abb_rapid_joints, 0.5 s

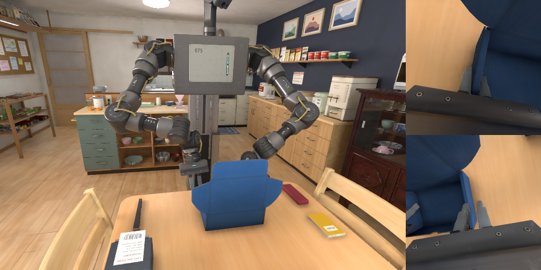R joints 45 24 -83 102 -63 -60 143, 445 -100 823, 38 11 -92, 6 -99 -9, 17. L joints 48 24 -106 88 -24 -59 128, 465 149 732, 49 2 -87, 4 -100 0, 9. Torso joints 861. Base. Camera 1139 -186 1290, -94 14 -31, 14 99 2
T_ROB_R: MoveAbsJ [45.5,23.7,-82.5,102.4,-62.6,-59.9,143.4], vmax, fine, tool0;
T_ROB_R: g_MoveTo 16.9;
T_ROB_L: MoveAbsJ [48.0,23.6,-106.3,88.1,-24.5,-59.3,128.1], vmax, fine, tool0;
T_ROB_L: g_MoveTo 9.1;
Set_torso [860.7];
Set_base [0.0,0.0,0.0];

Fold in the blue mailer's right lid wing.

T_ROB_R: MoveAbsJ [54.9,28.6,-73.3,76.7,-66.1,-16.9,122.6], vmax, fine, tool0;
T_ROB_R: g_MoveTo 11.7;
T_ROB_L: MoveAbsJ [48.3,23.3,-108.5,87.6,-21.0,-59.5,127.1], vmax, fine, tool0;
T_ROB_L: g_MoveTo 0.0;
Set_base [-0.1,0.0,0.0];
